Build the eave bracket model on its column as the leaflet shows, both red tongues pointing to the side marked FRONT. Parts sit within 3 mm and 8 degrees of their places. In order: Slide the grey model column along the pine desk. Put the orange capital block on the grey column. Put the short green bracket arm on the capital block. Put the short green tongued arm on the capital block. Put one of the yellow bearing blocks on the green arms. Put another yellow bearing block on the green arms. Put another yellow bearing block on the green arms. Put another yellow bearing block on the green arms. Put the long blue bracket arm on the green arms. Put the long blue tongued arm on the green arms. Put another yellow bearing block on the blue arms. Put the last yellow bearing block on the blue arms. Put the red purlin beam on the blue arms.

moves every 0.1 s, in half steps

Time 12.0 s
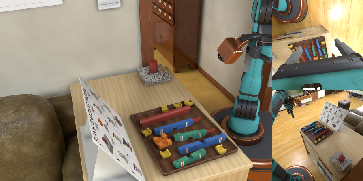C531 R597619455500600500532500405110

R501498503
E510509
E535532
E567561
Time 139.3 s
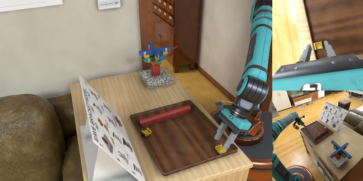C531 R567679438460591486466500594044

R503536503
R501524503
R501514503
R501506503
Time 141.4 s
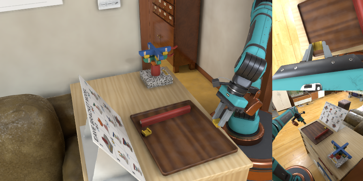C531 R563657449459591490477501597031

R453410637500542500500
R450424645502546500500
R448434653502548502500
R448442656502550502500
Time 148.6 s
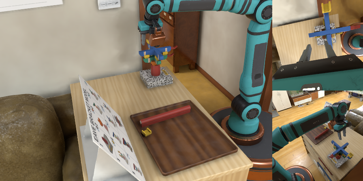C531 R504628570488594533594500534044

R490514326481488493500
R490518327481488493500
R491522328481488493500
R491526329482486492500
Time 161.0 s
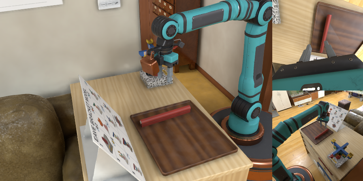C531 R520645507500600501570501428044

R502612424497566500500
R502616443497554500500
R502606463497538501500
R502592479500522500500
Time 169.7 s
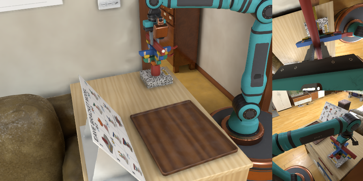C531 R514635587500600500596500528022

R502498501502500501521
hold
hold
hold
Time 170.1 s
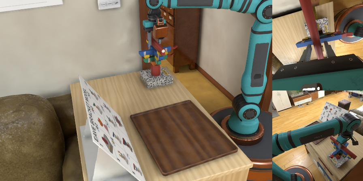C531 R514635587500600500596500528043

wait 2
R502474499
R504448499
R509416498
R515398498
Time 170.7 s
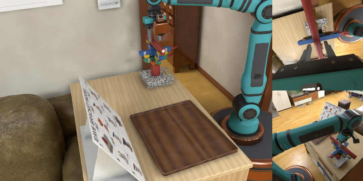C531 R514630587500600500596500528043

R534396498
R555410498
R570436498
R571462498
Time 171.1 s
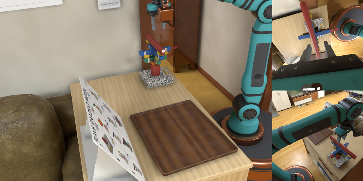C531 R520615587500600500596500528043

R557488498
R540500497
R523504499
hold
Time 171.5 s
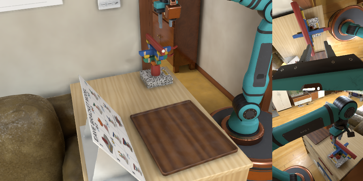C531 R528612586500600501596500528043

hold
hold
hold
hold
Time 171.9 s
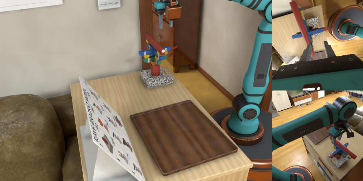C531 R529613586500600501596500528043

hold
hold
hold
hold
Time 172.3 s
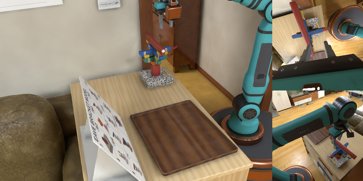C531 R529613586500600500596500528043

done
